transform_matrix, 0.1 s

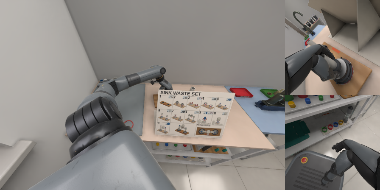R 190 -66 478, -37 37 -85, 90 -9 -43, 96, tips 17 -13 122, 29 106 123, 6 107 125, -18 107 121. L 569 401 907, 1 0 -100, -59 81 0, 41, tips 17 -18 124, 26 -76 125, 6 -76 124, -13 -40 65. Base. Head 54 46. Camera 97 65 1465, 41 56 -72, 81 -59 0
right matrix: 0.235 0.899 -0.369 0.190 0.924 -0.088 0.373 -0.066 0.303 -0.428 -0.851 0.478; gripper: 0.096; thumb: 0.017 -0.013 0.122; index: 0.029 0.106 0.123; middle: 0.006 0.107 0.125; ring: -0.018 0.107 0.121
left matrix: -0.808 -0.589 0.007 0.569 -0.589 0.808 0.004 0.401 -0.008 -0.001 -1.000 0.907; gripper: 0.041; thumb: 0.017 -0.018 0.124; index: 0.026 -0.076 0.125; middle: 0.006 -0.076 0.124; ring: -0.013 -0.040 0.065
base: 0.000 0.000 0.000
head: 0.943 0.800

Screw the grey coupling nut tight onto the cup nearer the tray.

right matrix: 0.235 0.899 -0.370 0.190 0.924 -0.088 0.373 -0.066 0.303 -0.429 -0.851 0.478; index: 0.029 0.106 0.124
left matrix: -0.985 -0.175 0.003 0.569 -0.175 0.985 0.007 0.402 -0.004 0.006 -1.000 0.905; gripper: 0.026; thumb: 0.018 -0.039 0.119; index: 0.025 -0.065 0.123; middle: 0.006 -0.066 0.121; ring: -0.013 -0.040 0.062
head: 0.940 0.799
